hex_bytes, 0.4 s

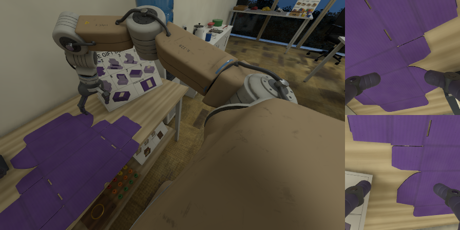R -349 380 379, -28 96 0, -52 -15 -84, 82, tips 0 -49 146, 0 49 147. L -515 367 66, -4 96 27, -86 10 -50, 52, tips 0 34 133, 0 -34 134. Base. Head -56 49. Camera 513, 0 76 66, 100 0 0

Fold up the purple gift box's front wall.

80080080080080080058C80080080080080080071BA088947687A0366969800800800800800800800800800800800
